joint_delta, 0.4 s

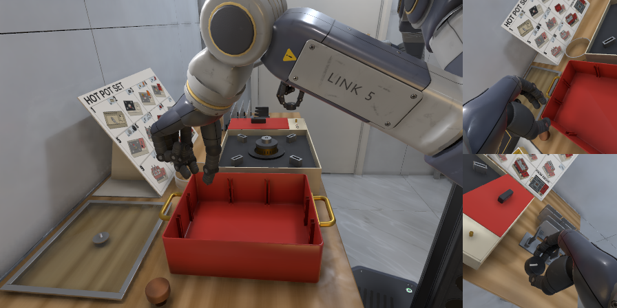R joints 89 54 -95 115 53 -64 4, 427 -264 111, 0 0 -100, 94 35 0, 29, tips 14 25 124, 24 69 125, 6 68 125, -10 43 56, -22 42 51. L joints 102 58 -69 106 75 -81 -22, 383 431 193, 0 0 -100, -97 26 0, 24, tips 15 -27 124, 24 -66 125, 7 -66 125, -10 -40 66, -21 -39 60. Torso joints 608. Base. Camera 161 735 399, 42 -80 -43, -89 -45 -5

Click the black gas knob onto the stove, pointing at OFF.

R405404475635227312832485t504534487i497481494m500484494r500500500l501499500 L500500500500500500500501t500500500i500501500m500500500r500500500l500500500 B500500500
